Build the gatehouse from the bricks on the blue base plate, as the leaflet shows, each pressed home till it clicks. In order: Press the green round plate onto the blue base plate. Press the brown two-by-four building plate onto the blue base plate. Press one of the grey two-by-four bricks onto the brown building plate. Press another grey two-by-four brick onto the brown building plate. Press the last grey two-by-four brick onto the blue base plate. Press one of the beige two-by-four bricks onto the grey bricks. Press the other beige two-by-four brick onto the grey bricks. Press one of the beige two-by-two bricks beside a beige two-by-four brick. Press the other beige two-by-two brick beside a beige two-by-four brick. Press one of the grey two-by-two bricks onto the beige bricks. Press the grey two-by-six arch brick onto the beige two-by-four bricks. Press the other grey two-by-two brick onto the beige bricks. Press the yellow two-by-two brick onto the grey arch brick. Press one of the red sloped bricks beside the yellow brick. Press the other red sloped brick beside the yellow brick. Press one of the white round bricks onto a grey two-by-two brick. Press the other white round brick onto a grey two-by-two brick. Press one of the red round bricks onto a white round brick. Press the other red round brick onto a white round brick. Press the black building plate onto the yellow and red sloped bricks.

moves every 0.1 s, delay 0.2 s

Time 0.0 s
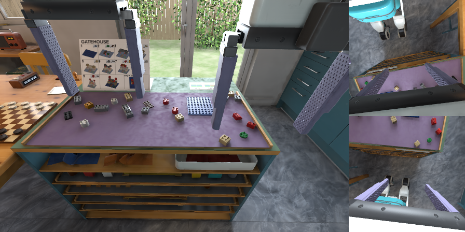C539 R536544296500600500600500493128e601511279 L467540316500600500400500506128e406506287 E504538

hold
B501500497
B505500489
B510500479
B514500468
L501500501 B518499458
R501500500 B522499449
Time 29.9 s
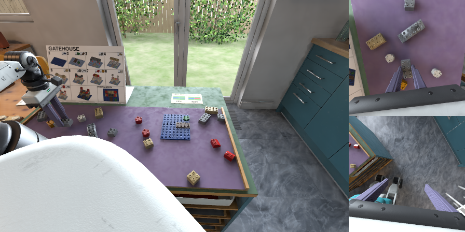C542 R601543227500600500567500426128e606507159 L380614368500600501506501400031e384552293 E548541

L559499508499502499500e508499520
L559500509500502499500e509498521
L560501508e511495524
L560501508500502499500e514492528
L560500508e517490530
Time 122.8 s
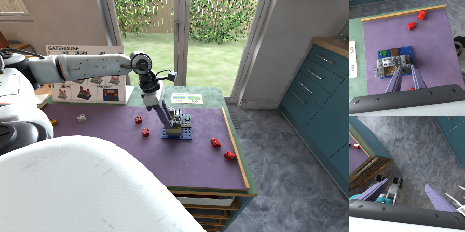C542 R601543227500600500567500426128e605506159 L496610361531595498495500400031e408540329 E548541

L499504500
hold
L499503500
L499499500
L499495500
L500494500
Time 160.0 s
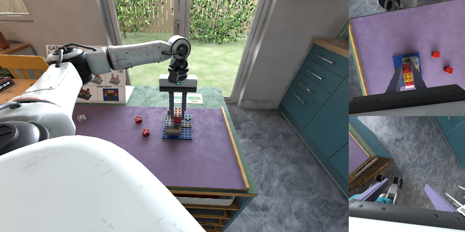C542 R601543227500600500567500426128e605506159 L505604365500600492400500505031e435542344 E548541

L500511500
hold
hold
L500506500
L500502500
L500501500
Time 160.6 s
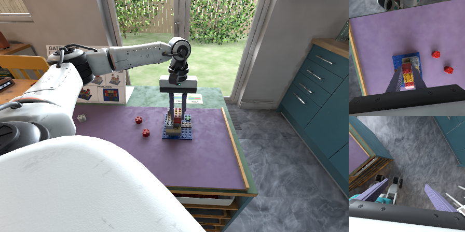C542 R601543227500600500567500426128e606507159 L505605366500600491400500505031e435542344 E548541

hold
hold
L500501500500500500514
L500501500500500500511
hold
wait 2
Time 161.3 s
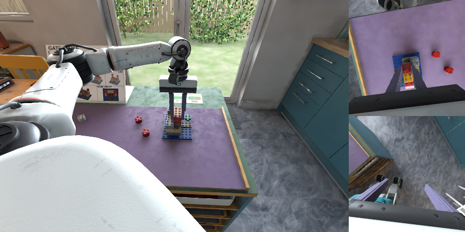C542 R601543227500600500567500426128e605506159 L504605365500600491400500505031e435542344 E548541

hold
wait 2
L500498500
L499487500500499500500
L494476501500496500500
L475478504500490500500
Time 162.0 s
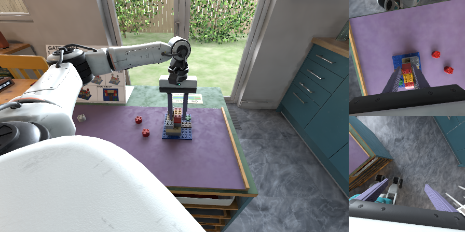C542 R601543227500600500567500426128e605506159 L504605365500600491400500505042e435542344 E548541

L455486508500483500500
L444496509501477500500
L443504509501474501500
L443507510501471501500
L443507510501469501500
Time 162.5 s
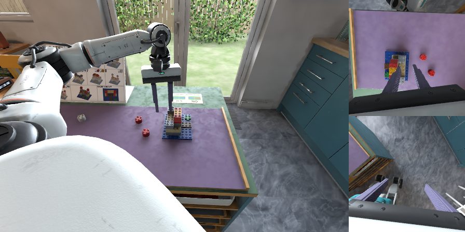C542 R601543227500600500567500426128e605506159 L487596368502600493402501480042e420540338 E548541

L443508509501467501500
L443508510501466501500
L443508510501465502500e475499474
L443508510501465502500e479500475
L443508510501466502500e483500478
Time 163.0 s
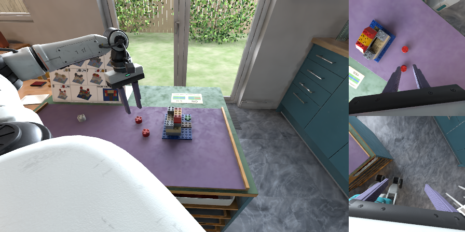C542 R601543227500600500567500426128e605506159 L456600373504600497431500427042e400538322 E548541

L442508509500467502500
L443508510500468502500
L442508509500470502500
L442508509501473502500
L444509509501477502500e496503494
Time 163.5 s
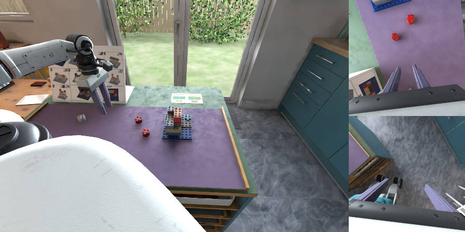C542 R601543227500600500567500426128e605506159 L424605379502600499490499401042e391537310 E548541

L447514508500482501500
L453518508500487501500
L468519506500493501500
L485516503
L495509501
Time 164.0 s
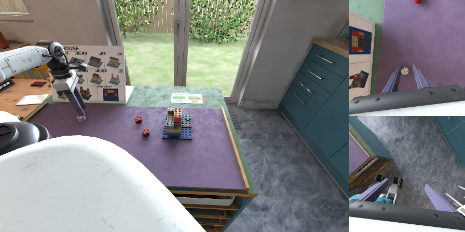C542 R601543227500600500567500426128e605507159 L393612383501600499531499405042e390538308 E548541

L499503501
hold
hold
hold
L500506500
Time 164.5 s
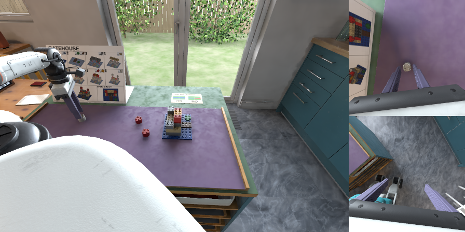C542 R601543227500600500567500426128e605506159 L389616384501600500532500405042e391538310 E548541

L500511500
L500512500500499500500
L501509500
L501505500
hold
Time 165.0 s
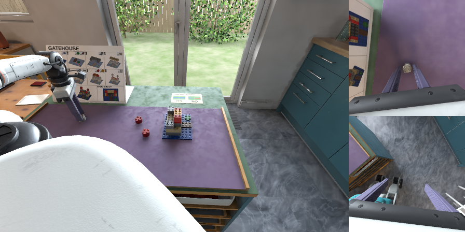C542 R601543227500600500567500426128e605506159 L389620384500600500533500405042e391538310 E548541

hold
hold
L500500500500500500460
hold
hold
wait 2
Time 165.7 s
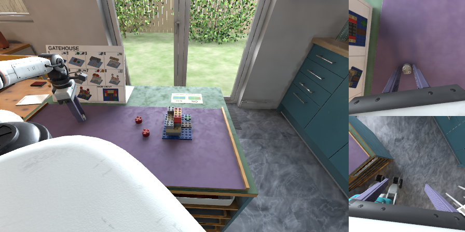C542 R601543227500600500567500426128e605506159 L389622384500600500533500406031e391538310 E548541

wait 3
L502486500500501500500
L508474499
L525471494500502500500e495498491
L543474490500504500500e495499491
L553480489500505500500e498499496
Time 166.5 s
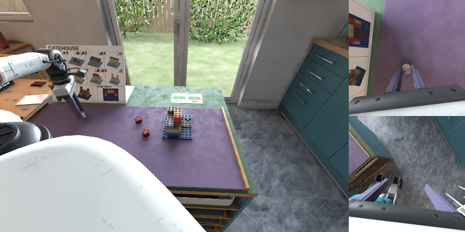C542 R601543227500600500567500426128e605506159 L391616384500600500532500405030e391537309 E548541

L556486488499506500500e502498503
L558489488499507500500e505500509
L559489488499507499500e507501512
L558489488499507499500e509502515
L558490487499507499500
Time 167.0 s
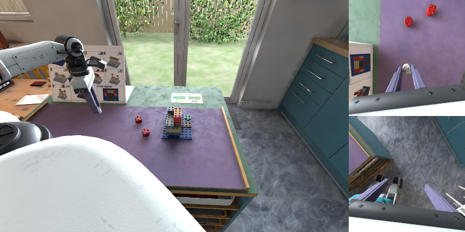C542 R601543227500600500567500426128e605506159 L419605378499600501522501402030e390537308 E548541

L558490488499507499500
L558490488499507499500
L558490488500507500500
L558490488500507500500
L557490488499507499500
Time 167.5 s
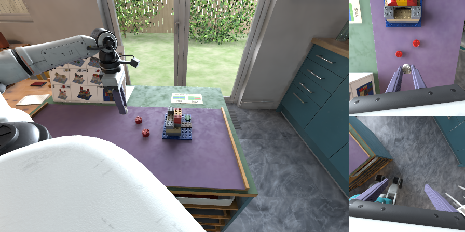C542 R601543227500600500567500426128e605507159 L451599371500600500509500400030e398538319 E548541

L557490488499506499500
L556492488500504500500
L553496489500503500500
L541503492500502499500
L526509495
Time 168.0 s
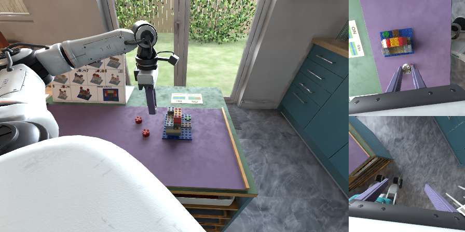C542 R601543227500600500567500426128e605507159 L480594365500600500498500400030e416539335 E548541

L512510497
L504508499
L500506500
hold
hold
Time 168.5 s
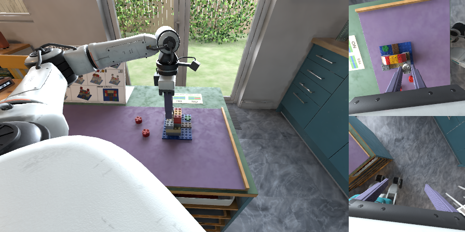C542 R601543227500600500567500426128e605507159 L496597362500600500496500400030e425541340 E548541

L500501500
hold
hold
hold
L500502499
L501505498
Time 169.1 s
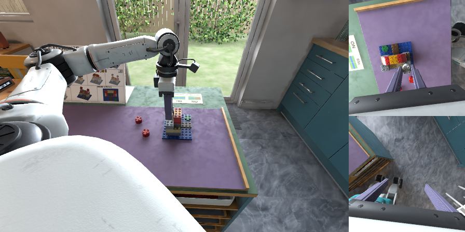C542 R601543227500600500567500426128e605507159 L496599362500600500496500400030e425541340 E548541

L501509499
L501511499
L501510500
L501509500
L501508500
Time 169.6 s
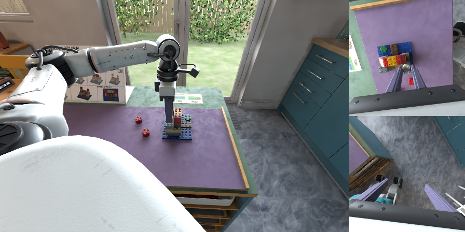C542 R601543227500600500567500426128e605507159 L496603361500600500496500400030e425542340 E548541

L500507500
L500507500
L500510500
L500511500500500500500
L500511500
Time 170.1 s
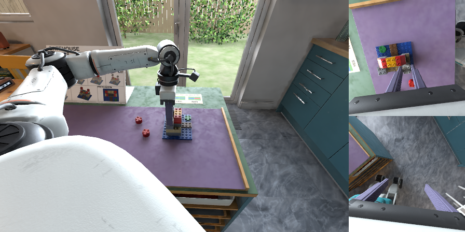C542 R601543227500600500567500426128e606507159 L497606362500600500496500400030e425543340 E548541

L500512500
L500511500
L500507500
L500503500
L500502500
hold
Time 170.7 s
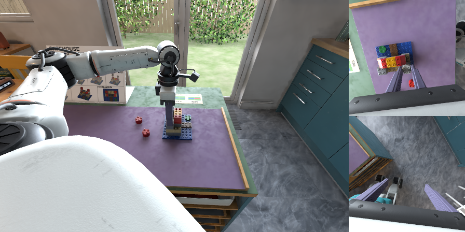C542 R601543227500600500567500426128e606507159 L497606362500600500496500400030e425543340 E548541

hold
hold
L500500500
hold
hold
hold
L500500500500500500515
L500500500500500500512
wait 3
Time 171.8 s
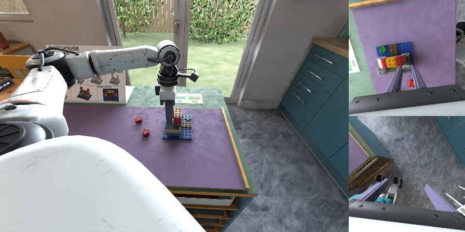C542 R601543227500600500567500426128e605507159 L497606361500600500496500400030e425543340 E548541

hold
hold
hold
L500496500
L499484500
L490476498500502500500
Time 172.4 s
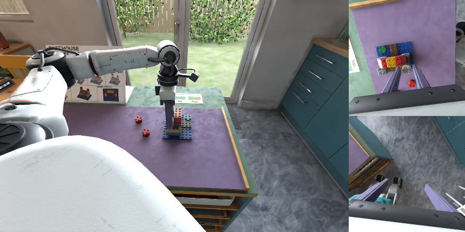C542 R601543227500600500567500426128e605507159 L497606361500600500496500400042e425543340 E548541

L470478495500504499500
L452486492500506498500
L444496491499508497500
L443503490499509497500
L444506490499510497500
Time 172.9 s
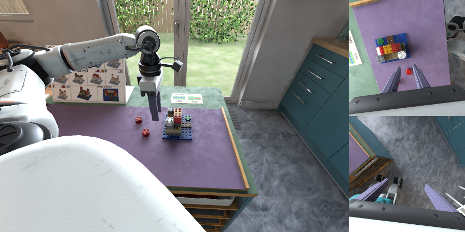C542 R601543227500600500567500426128e606507159 L481596359503600500489501401042e413540333 E548541

L444507490499511497500e462493452
L443507490498512497500e468498452
L443507490498512496500
L444507490498512496500
L443506489498513497500
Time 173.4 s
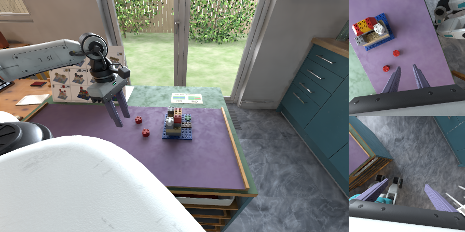C542 R601543227500600500567500426128e605507159 L450599353510599497468500405042e390535307 E548541

L443506490498513497500e489500464
L443507490498512497500e492504469
L443507489498512498500e495504476
L443507490498512498500e497502483
L443507490497511498500e498502487
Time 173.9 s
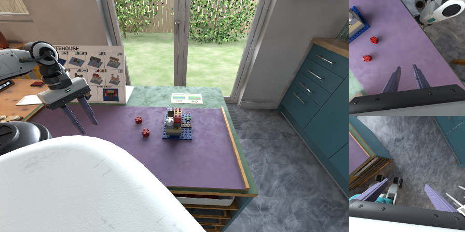C542 R601543227500600500567500426128e605507159 L421603348516598492449501414042e381535285 E548541

L443507490498511498500e499501493
L443507490498510499500e500500496
Re500500500 L444510490498508499500e500502500
L448514491499506500500e500504503
L456517493499504501500e500506507
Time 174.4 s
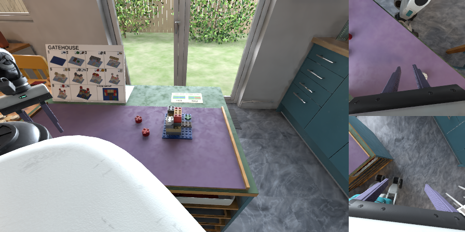C542 R601542227500600500567500426128e605506159 L387606341519597483432501427042e380535278 E548541

L472519496e500508507
L487516499500501501500
L496508501
hold
hold
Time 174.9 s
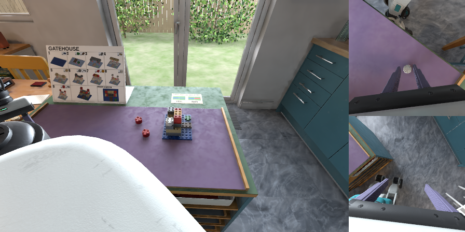C542 R601543227500600500567500426128e606507159 L370616338519596481428500430042e381540280 E548541

hold
L500500500
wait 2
L499507501
L498513501
L498513500
